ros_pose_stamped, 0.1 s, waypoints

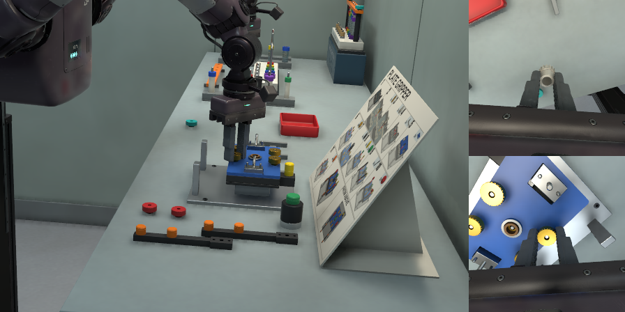R 490 -75 83, 0 0 -100, -62 -78 0, 23. L 441 305 183, 0 0 -100, -35 -94 0, 17. Base. Camera 653 -1411 525, -12 94 -32, 99 14 6
right_pose: {position: {x: 0.4899, y: -0.0750, z: 0.0828}, orientation: {x: -0.944, y: 0.330, z: 0.000, w: 0.000}}
right_gripper: {position: 0.0235}
left_pose: {position: {x: 0.4406, y: 0.3050, z: 0.1829}, orientation: {x: 0.984, y: -0.177, z: -0.001, w: 0.001}}
left_gripper: {position: 0.0174}
base: {forward: 0.0000, left: 0.0000, turn_left: 0.000}

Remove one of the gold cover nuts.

right_pose: {position: {x: 0.4900, y: -0.0751, z: 0.0818}, orientation: {x: -0.952, y: 0.306, z: 0.000, w: 0.000}}
right_gripper: {position: 0.0004}
left_pose: {position: {x: 0.4412, y: 0.3049, z: 0.1826}, orientation: {x: 0.984, y: -0.177, z: -0.001, w: 0.001}}
left_gripper: {position: 0.0000}
base: {forward: 0.0006, left: -0.0005, turn_left: 0.000}
